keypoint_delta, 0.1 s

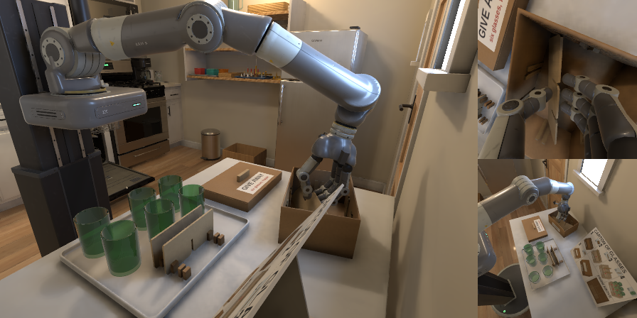R 219 350 633, -25 97 0, 97 25 3, 15, tips 0 -20 176, 30 18 178, 0 18 179, -30 18 178. Base. Camera 421, 1 36 93, 100 -1 0

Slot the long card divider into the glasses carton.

R499503499505500501496498500t500501500i500500500m500500500r500500500 B500500500
